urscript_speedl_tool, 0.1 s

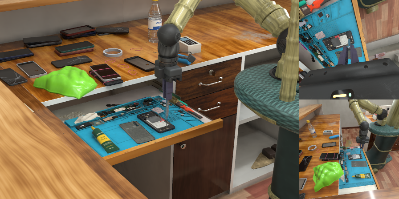R 69 733 1602, 0 100 0, 47 0 -88, 10. Camera 869, 0 42 91, 100 -1 0

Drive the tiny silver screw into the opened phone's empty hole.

speedl(in_tool([0.000, 0.000, 0.007, 0.00, 0.00, 0.00]), a=5)
rq_move(243)
